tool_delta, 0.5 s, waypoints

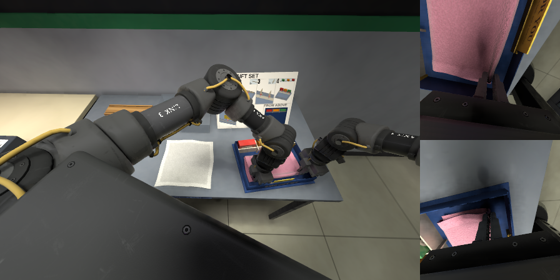R 424 646 285, -1 100 0, 14 0 -99, 4. L 207 646 255, 0 100 1, 13 0 -99, 12. Base. Head 25 54. Camera 682, 0 81 58, 100 0 0

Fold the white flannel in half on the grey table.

R501500493500500500518 L500500492500500500510 B500500500
